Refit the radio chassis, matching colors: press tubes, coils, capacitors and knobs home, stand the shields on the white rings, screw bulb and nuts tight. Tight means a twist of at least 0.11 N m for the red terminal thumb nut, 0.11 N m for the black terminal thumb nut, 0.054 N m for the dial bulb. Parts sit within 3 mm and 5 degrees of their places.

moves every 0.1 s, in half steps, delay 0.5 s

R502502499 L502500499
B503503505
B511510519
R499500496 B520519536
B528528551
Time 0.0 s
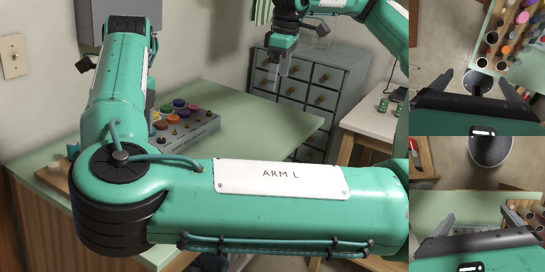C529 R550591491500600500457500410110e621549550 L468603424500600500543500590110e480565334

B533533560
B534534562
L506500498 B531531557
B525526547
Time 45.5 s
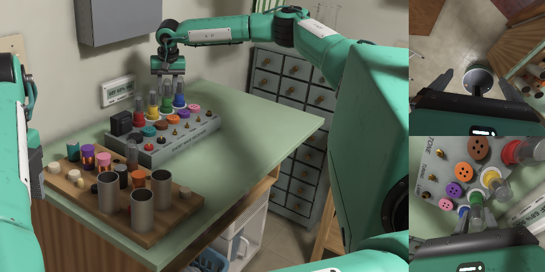C529 R474635571497598520401501485036e565566538 L436603364500600500515500599110e473565281

R502516499
R502514499
R502518499
R502524499
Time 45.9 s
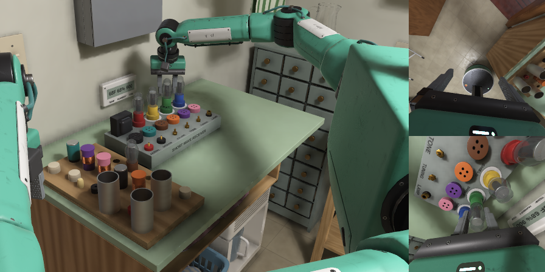C529 R474635571497598520401500485036e565566537 L436603364500600500515500599110e473565281

hold
hold
hold
R503512500
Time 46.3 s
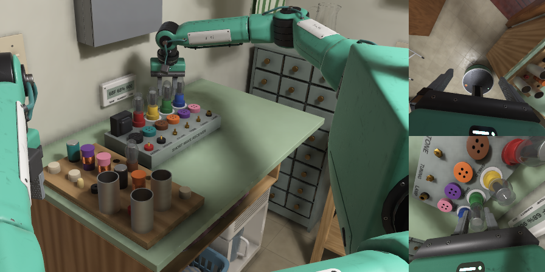C529 R474637571497598520401500485036e564567537 L436602364500600500515500599110e473565281

R502502499498500501510
R502500499
hold
hold
hold
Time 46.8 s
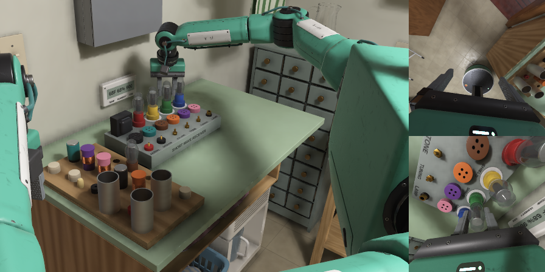C529 R474637571497598521401501485036e564567537 L436603364500600500515500599110e473565281

hold
hold
hold
hold
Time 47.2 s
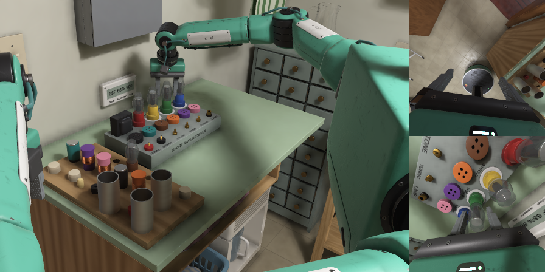C529 R474638571497598520401500485046e564567537 L436603364500600500515500599110e473565281

R503500498
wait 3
R503478498
R502454496
R498430488
R496418473
R489434442499500498500
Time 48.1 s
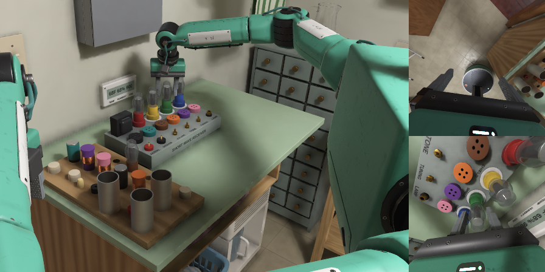C529 R474638571497598520401500485046e565567537 L436603364500600500515500599110e473565281

R483460414496500498503e492482496
R479482397494500499500
R478496392492500499500
R481506393489500499500
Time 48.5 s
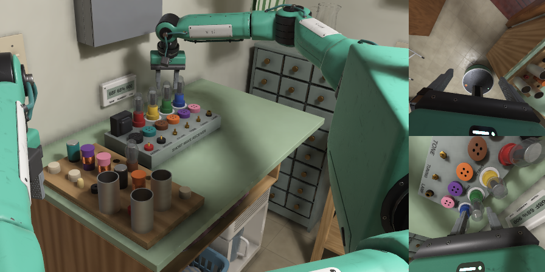C529 R474629570497598520401500485046e566565538 L436603364500600500515500599110e473565281

R481508393489500499500
R479508391489500499500
R478508389489500499500e460490488
R481508393489500499500
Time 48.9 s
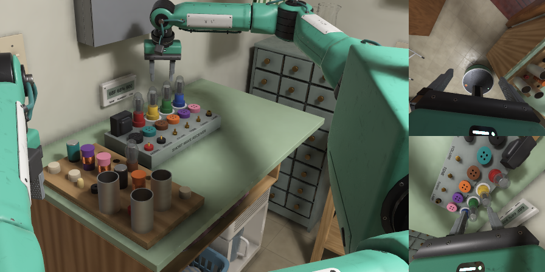C529 R470618554497598518401500485049e565562537 L436603364500600500515500599110e473565281

R479508391489500499500
R481510393489500499500
R479512394489500499500
R481518405
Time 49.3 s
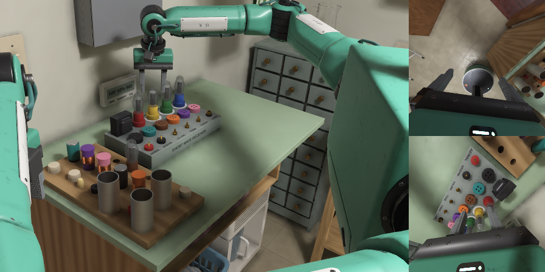C529 R465619530498599510401500485049e559562536 L436603364500600500515500599110e473565281

R485526417e453500479
R490534439
R494536464
R499534483
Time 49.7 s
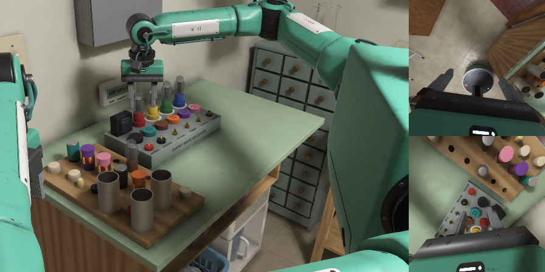C529 R461621507500600503401500485049e550561533 L436603364500600500515500599110e473565281

R501524494
R502512499
hold
hold
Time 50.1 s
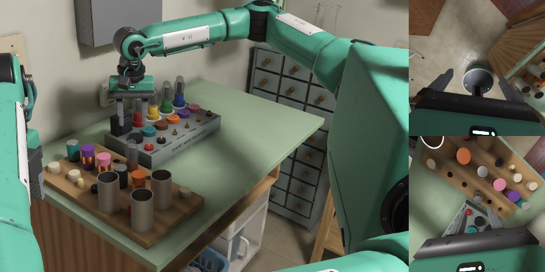C529 R457627490500600500401500485049e541561529 L436603364500600500515500599110e473565281

R503518500
R503536500
R503550500
R502554499
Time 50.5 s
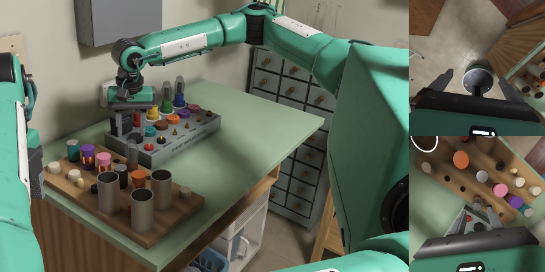C529 R457632487500600500401500485049e539563528 L436603364500600500515500599110e473565281

R503550498
R502540499
R503530500
R502520499
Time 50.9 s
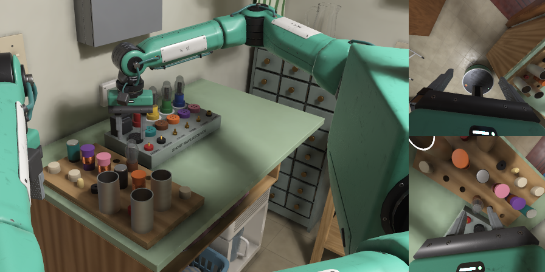C529 R457636488500600500401500485049e539565528 L436603364500600500515500599110e473565281

R503510498
hold
hold
hold
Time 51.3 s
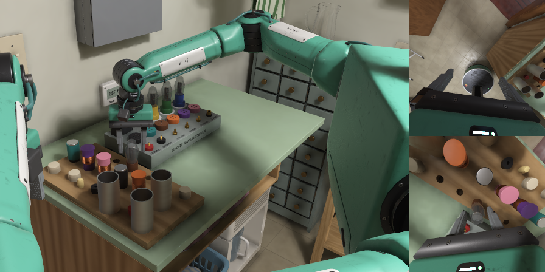C529 R457646488500600500401500485049e538569528 L436603364500600500515500599110e473565281

R502502499500500500460
R502502499500500500460
R502500499500500500463
hold
